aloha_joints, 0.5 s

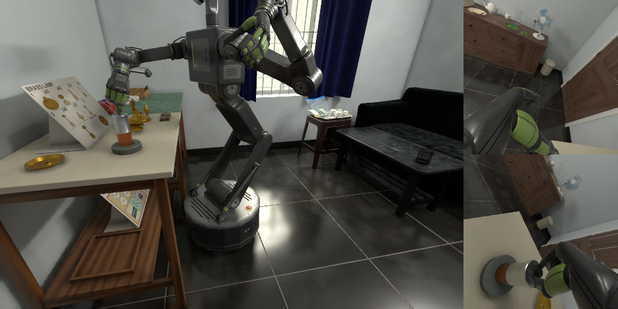R joints 81 21 -86 96 64 -53 -6, 514 56 948, 36 -7 -93, 19 98 0, 5, tips 16 34 124, 16 62 125, 7 45 64, -10 43 57, -22 42 52. L joints -40 56 103 141 83 -105 112, 253 462 1162, 75 -32 -57, -17 -94 30, 96, tips 15 12 123, 21 -106 124, 4 -106 125, -13 -107 122, -28 -104 102. Torso joints 415. Base. Camera 678 989 1142, -55 -72 -42, -79 62 -1
[-0.698, 0.969, 1.798, 2.468, 1.452, -1.837, 1.952, 1.00, 0.015, 0.012, 0.123, 0.021, -0.106, 0.124, 0.004, -0.106, 0.125, -0.013, -0.107, 0.122, -0.028, -0.104, 0.102, 1.416, 0.369, -1.496, 1.676, 1.121, -0.925, -0.111, 0.05, 0.016, 0.034, 0.124, 0.016, 0.062, 0.125, 0.007, 0.045, 0.064, -0.010, 0.043, 0.057, -0.022, 0.042, 0.052, 0.415, 0.000, 0.000, 0.000]

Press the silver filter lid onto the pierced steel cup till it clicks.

[-0.698, 0.969, 1.798, 2.468, 1.452, -1.837, 1.952, 1.00, 0.015, 0.012, 0.123, 0.021, -0.106, 0.124, 0.004, -0.106, 0.125, -0.013, -0.107, 0.122, -0.028, -0.104, 0.102, 1.405, 0.368, -1.500, 1.675, 1.108, -0.918, -0.108, 0.00, 0.016, 0.039, 0.122, 0.017, 0.057, 0.124, 0.007, 0.045, 0.064, -0.010, 0.043, 0.056, -0.022, 0.042, 0.052, 0.415, 0.000, 0.000, 0.000]
